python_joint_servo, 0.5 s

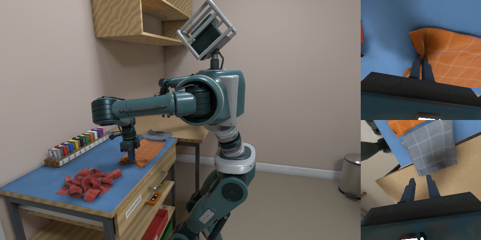R joints 99 71 -101 116 -88 87 -37, 396 -319 942, -1 0 -100, 99 -15 -1, 28. L joints 88 31 -112 105 83 -66 -103, 412 99 814, -1 -5 -100, 4 -100 5, 7. Torso joints 378. Base. Camera -139 973 1303, 31 -91 -27, -95 -31 -2
right.servo_j([1.724, 1.233, -1.760, 2.018, -1.541, 1.516, -0.639])
right.gripper.move(0.028)
left.servo_j([1.532, 0.546, -1.951, 1.826, 1.454, -1.144, -1.798])
left.gripper.move(0.007)
torso.move(0.378)
base.move(0.000, 0.000, 0.000)

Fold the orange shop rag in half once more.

left.servo_j([1.534, 0.547, -1.950, 1.829, 1.456, -1.145, -1.796])
left.gripper.move(0.001)
